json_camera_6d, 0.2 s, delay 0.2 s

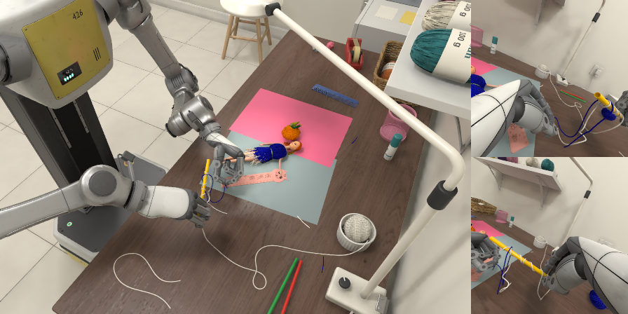R -88 130 819, 37 45 81, 92 -4 -40, 3, tips 17 41 134, 25 60 135, 7 61 135, -11 56 132. L -27 74 959, -12 98 -18, -99 -10 10, 0, tips 19 -46 121, 20 -56 122, 7 -48 68, -11 -47 60. Camera 833, 0 -65 -76
{"right": {"position": [-0.088, 0.130, 0.819], "rotation": [0.150, -0.892, 0.427, 0.916, -0.037, -0.399], "gripper": 0.003, "thumb": [0.017, 0.041, 0.134], "index": [0.025, 0.060, 0.135], "middle": [0.007, 0.061, 0.135], "ring": [-0.011, 0.056, 0.132]}, "left": {"position": [-0.027, 0.074, 0.959], "rotation": [-0.078, -0.192, -0.978, -0.990, -0.103, 0.099], "gripper": 0.000, "thumb": [0.019, -0.046, 0.121], "index": [0.020, -0.056, 0.122], "middle": [0.007, -0.048, 0.068], "ring": [-0.011, -0.047, 0.060]}}

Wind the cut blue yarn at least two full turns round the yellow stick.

{"right": {"position": [-0.088, 0.130, 0.819], "rotation": [0.151, -0.891, 0.427, 0.916, -0.037, -0.399], "gripper": 0.000, "thumb": [0.012, 0.055, 0.129], "index": [0.024, 0.052, 0.132], "middle": [0.006, 0.055, 0.132], "ring": [-0.011, 0.056, 0.132]}, "left": {"position": [-0.089, 0.066, 0.958], "rotation": [-0.078, -0.193, -0.978, -0.989, -0.110, 0.100], "gripper": 0.000, "thumb": [0.021, -0.070, 0.109], "index": [0.025, -0.034, 0.108], "middle": [0.007, -0.048, 0.069], "ring": [-0.011, -0.046, 0.061]}}
